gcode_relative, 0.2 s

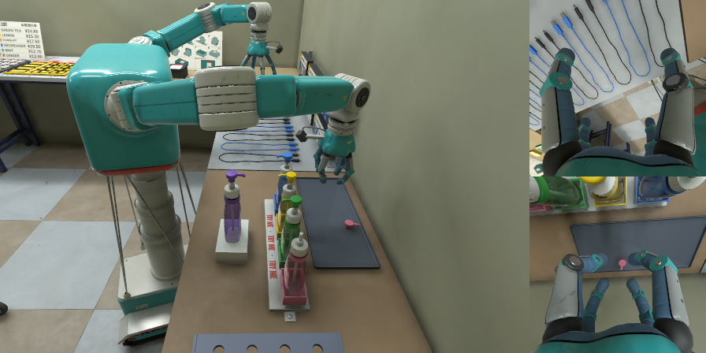R 481 -451 202, 0 0 -100, 91 42 0, 41, tips 0 -27 123, 27 0 123, 0 27 123, -27 0 123. L 462 139 294, 0 0 -100, 0 -100 0, 126, tips 0 73 123, 73 0 123, 0 -73 123, -73 0 123. Base. Camera 118 -954 602, 28 77 -57, 95 -31 5

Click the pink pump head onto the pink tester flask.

T1 G91 G1 X30.9 Y-5.2 Z-41.4 A0.1 B0.3 C-1.3 S40.8
